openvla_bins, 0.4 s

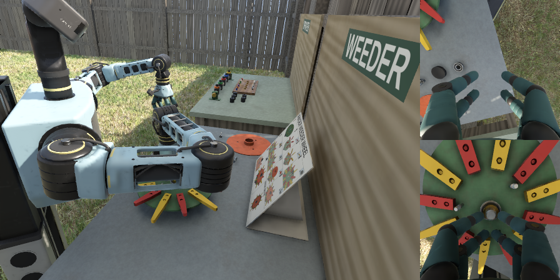R -138 123 880, -1 89 46, 44 42 -80, 21, tips 19 -17 129, 19 20 130, -19 10 130, -19 -9 130. L -208 -125 1142, -3 89 46, -83 -27 48, 37, tips 19 27 131, 19 -27 131, -19 -27 131, -19 27 131. Base. Camera 619, 3 -89 -46

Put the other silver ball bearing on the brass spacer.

128 107 118 128 128 128 67 128 127 129 128 126 129 128 132 128 128 123 128 128 128 128 128 128 128 84 128 128 128 128 128 128 128 128 128 128 128 128 128 128 128
